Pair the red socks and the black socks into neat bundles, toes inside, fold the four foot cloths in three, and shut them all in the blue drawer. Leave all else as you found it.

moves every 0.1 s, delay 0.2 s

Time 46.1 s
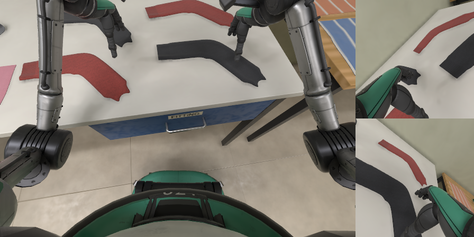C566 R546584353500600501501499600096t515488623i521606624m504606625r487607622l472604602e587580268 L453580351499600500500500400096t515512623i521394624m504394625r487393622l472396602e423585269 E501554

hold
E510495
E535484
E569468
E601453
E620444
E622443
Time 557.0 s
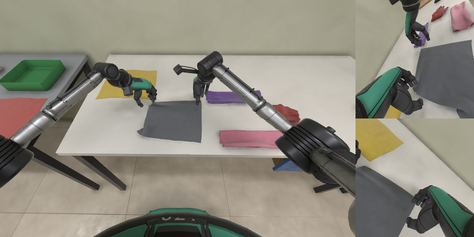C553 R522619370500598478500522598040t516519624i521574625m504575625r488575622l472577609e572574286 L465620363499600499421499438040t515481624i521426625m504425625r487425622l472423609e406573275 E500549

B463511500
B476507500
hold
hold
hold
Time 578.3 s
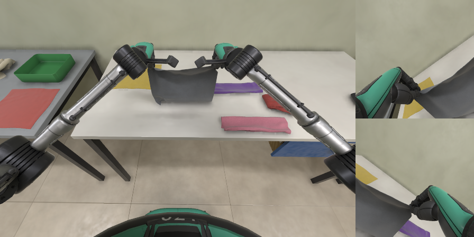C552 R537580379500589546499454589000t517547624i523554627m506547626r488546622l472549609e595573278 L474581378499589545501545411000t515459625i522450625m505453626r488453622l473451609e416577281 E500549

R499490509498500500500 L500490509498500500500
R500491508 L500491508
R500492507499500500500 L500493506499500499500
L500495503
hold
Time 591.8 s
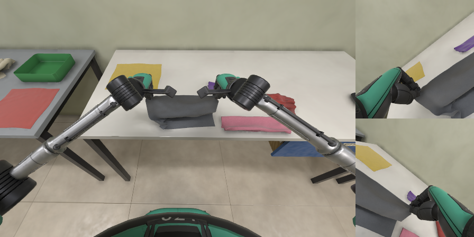C552 R537598354499596529499471596000t517547624i523554627m506547626r488546622l472549609e604578263 L474599352500596528501528404000t515459625i522450626m505452626r488453622l473451609e408583267 E500549

R500512510e497499505 L499512511498500500500
R500512511499500500500e497499505 L500512511
R501512511499500500500e495501504 L500512511499500500500
R500512511499500500500 L500512511499500500500
R500511511499500499500 L500510511499500500500
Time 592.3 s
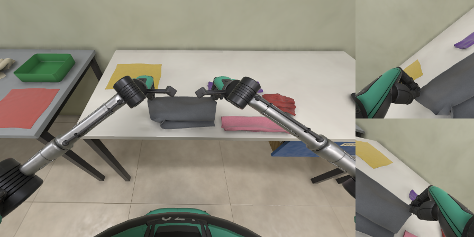C552 R537605359499597526499474597000t517547624i523554627m506547626r488546622l472549609e601578266 L474606358500597526501526403000t515459625i522450626m505452626r488453622l473451609e410584268 E500549

R500510511499500500500 L500510511499500500500
R500510511498500500500 L499510511499500500500
R501510510 L499510511499500500500
R500510510499500500500 L500510510499500500500
R500509511499500500500 L500509510499500500500
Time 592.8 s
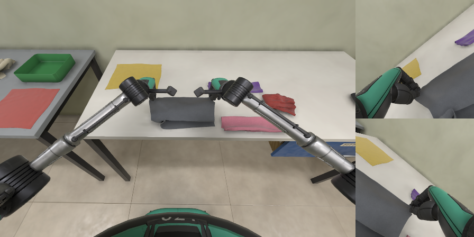C552 R537611365500597523499477597000t517547624i523554627m506547626r488546622l472549609e597580269 L473612364499597524501524403000t515459625i522450626m505452626r488453622l473451609e413585270 E500549

R500508510 L500508510499500500500
R500505506 L500505506
L500502502
hold
hold
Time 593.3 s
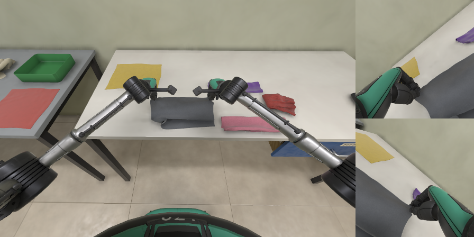C552 R537615369500598522499478598000t517547624i523554627m506547626r488546622l472549609e595580270 L473616368500598522501522402000t515459625i522450626m505452626r488453622l473451609e415585272 E500549

hold
hold
R500503504499500500500 L500503504499500500500
R500507508 L500506508
R500508511499500500500 L500508510499500500500
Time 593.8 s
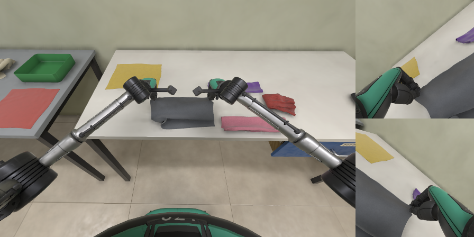C552 R537616370500598521499479598000t517547624i523554627m506547626r488546622l472549609e595580271 L473617369500598521501521402000t515459625i522450626m505452626r488453622l473451609e416585273 E500549

R500507511499500500500 L500508510499500500500
R500506510499500500500 L500506510499500500500
R500506509499500500500 L499505510499500500500
R500506508 L499506509
R500506508499500500500 L500506508499500500500
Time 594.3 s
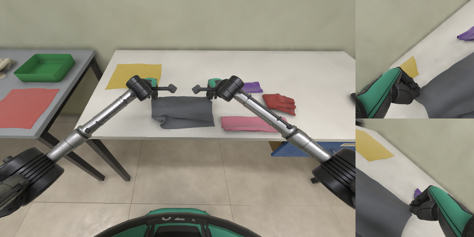C552 R537619375499598520499480598000t517547624i523554627m506547626r488546622l472549609e591581274 L473620374500598519501519402000t515459625i522450626m505452626r488453622l473451609e419584275 E500549

R500505508 L500505508
R500505508 L500504508
R501505507499500499500 L500504507
R501504507 L500504507499500500500
R500503507 L499504506
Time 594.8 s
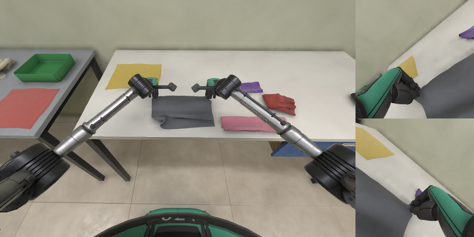C552 R537623379500598518499482598000t517547624i523554627m506547626r488546622l472549609e588580276 L473623378500598518501518402000t515459625i522450626m505452626r488453622l473451609e422583277 E500549

R500503506 L500503506
R500502503
L500500501
hold
hold
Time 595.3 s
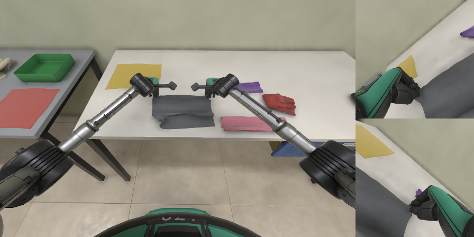C552 R537624381500598518499482598000t517547624i523554627m506547626r488546622l472549609e586580278 L473625380500598518501518402000t515459625i522450626m505452626r488453622l473451609e424583279 E500549

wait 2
R501498499 L500498499
R501496499 L500496499
R500495499 L499495499
R500494498 L499494499
R500494498 L500494498e496497502
R500494498 L500494498
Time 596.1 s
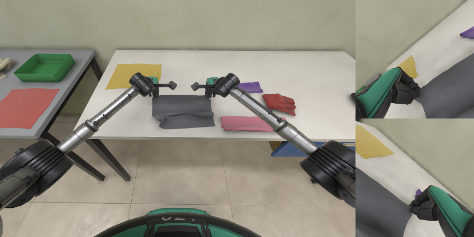C552 R537622381500598518499482598000t517547624i523554627m506547626r488546622l472549609e586580278 L473623380500598518501518402000t515459625i522450626m505452626r488453622l473451609e423583279 E500549

R500493498 L499494498
R500492498 L500493498
R501493498 L500492497
R501493498 L500492497
R500492497 L500492497
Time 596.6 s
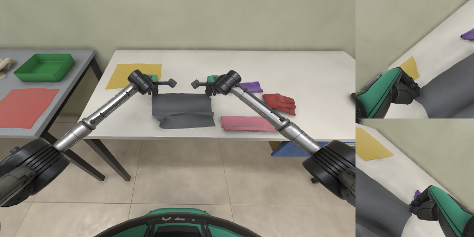C552 R537619380500598518499482598000t517547624i523554627m506547626r488546622l472549609e588579277 L473620379500598518501518402000t515459625i522450626m505452626r488453622l473451609e421582279 E500549

R500491497 L500492498
R500491497e505495501 L500491498
R500491497 L500491497
R501491497 L500490496
R500491497 L499491496
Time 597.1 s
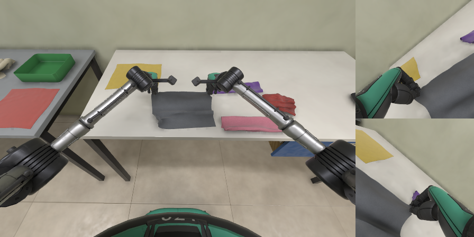C552 R537614378500598518499482598000t517547624i523554627m506547626r488546622l472549609e590578278 L473615377500598518501518402000t515459625i522450626m505452626r488453622l473451609e420581279 E500549

R500490497 L499490497
R500490496 L499490496
R500490496 L500490496
R500490496 L500490496
R501489496 L500489496
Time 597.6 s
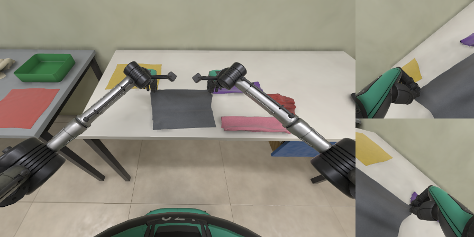C552 R537610377500598518499482598000t517547624i523554627m506547626r488546622l472549609e591577277 L473611376500598518501518402000t515459625i522450626m505452626r488453622l473451609e419581279 E500549

R501489495501500500500 L500489495501500500500
R500488494 L500488494502500500500
R500487493502500500500 L500487493502500500500
R500486493502500500500 L500486492502500500500
R500486493502500500500 L500487492502500500500
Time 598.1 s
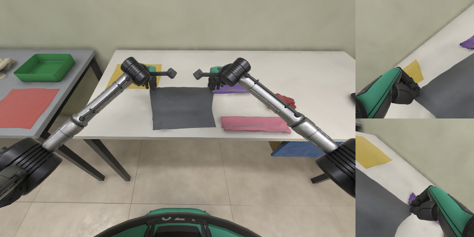C552 R537604374500598519499481598000t517547624i523554627m506547626r488546622l472549609e593576276 L473605373500598520501520402000t515459625i522450626m505452626r488453622l473451609e417580278 E500549

R500486493502500500500 L500487492
R500486493502500500500 L500487492502500500500
R500487493502500500500 L499487493502500500500
R500488493502500500500 L499488493502500500500
R500490494502500500500 L500489494502500500500e494497500
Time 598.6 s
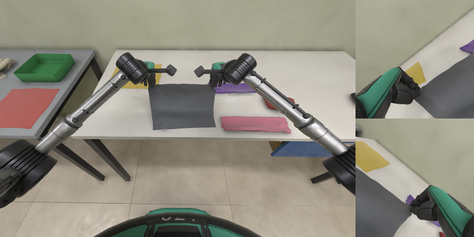C552 R537597371500597523499477597000t517547624i523554627m506547626r488546622l472549609e596575275 L473598369500597523501523403000t515459625i522450626m505452626r488453622l473451609e415580277 E500549

R500492496502500500500 L500492495502500500500
R501495497502500500500 L500495497502500500500
R501497498 L500497498
R500500500501500500500 L500500500501500500500
R500502502 L500503502
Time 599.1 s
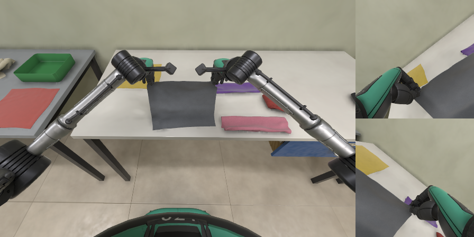C552 R537592368500596527499473596000t517547624i523554627m506547626r488546622l472549609e598575274 L473593367500596527501527404000t515459625i522450626m505452626r488453622l473451609e413579276 E500549

R500506504 L500506504
R500508506 L500508506
R500510508 L500509507
R500511508 L499511508
R500512509 L499512509
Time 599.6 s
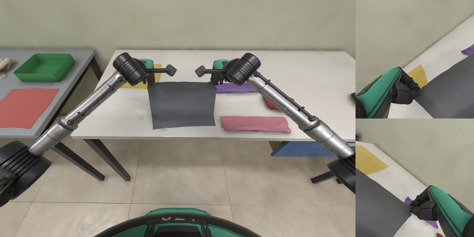C552 R537595370500596528499472596000t517547624i523554627m506547626r488546622l472549609e596576274 L473596369500596527501527404000t515459625i522450626m505452626r488453622l473451609e414580276 E500549

R500513509 L500512510
R500512509e497499503 L500512510
R500512509 L500512509
R501511508 L500511508
R500511507 L500511507
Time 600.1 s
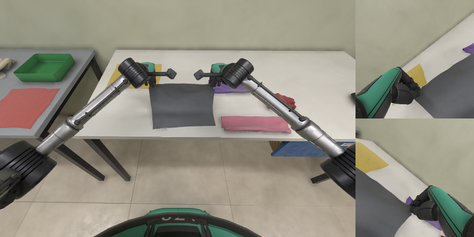C552 R537602376500596528499472596000t517547624i523554627m506547626r488546622l472549609e594577275 L473603374500596527501527404000t515459625i522450626m505452626r488453622l473451609e416581277 E500549

R500509507499500500500 L500509507499500500500
R500509507 L500509506
R500509507499500500500 L499508507499500500500
R500509506499500500500 L499509506499500500500
R500507506498500500500 L500508506499500500500
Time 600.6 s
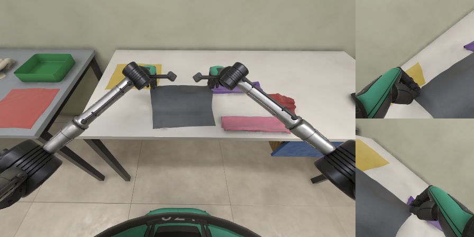C552 R537608380500597526499474597000t517547624i523554627m506547626r488546622l472549609e591578277 L473609378500597526501526403000t515459625i522450626m505452626r488453622l473451609e418581278 E500549

R501508506 L500509506498500500500
R500508506499500500500 L500508506
R500509505499500500500 L500508506499500500500
R500508505499500500500 L500507505499500500500
R500507505499500500500 L500507505499500500500
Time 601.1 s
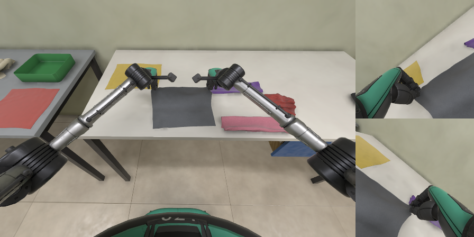C552 R537612383499597523499477597000t517547624i523554627m506547626r488546622l472549609e588578279 L473613381500597523501523403000t515459625i522450626m505452626r488453622l473451609e421581280 E500549

R500507505499500500500 L500507505499500500500
R500507505499500500500 L500508505499500500500
R500507505499500500500 L500507505499500500500
R500506505499500500500 L500506504499500500500
L499503503
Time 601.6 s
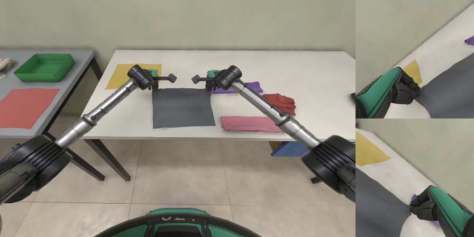C552 R537616385499598522499478598000t517547624i523554627m506547626r488546622l472549609e586578280 L473617384500598521501521402000t515459625i522450626m505452626r488453622l473451609e424581281 E500549

hold
hold
hold
hold
L500500500
R500502501 L500501501
